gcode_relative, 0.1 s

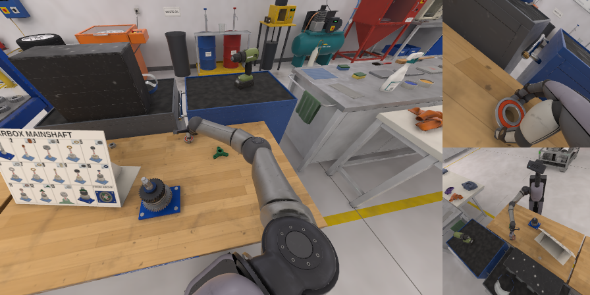R 693 -233 14, 11 23 -97, 91 -42 0, 45, tips 13 12 105, 20 69 105, 5 70 105, -8 34 51. Base. Head -35 48. Camera 115 -47 585, 55 -38 -74, -58 -82 0

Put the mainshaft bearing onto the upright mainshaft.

G91 G1 X0.7 Y0.8 Z8.9 A0.0 B0.0 C0.0 S30.4
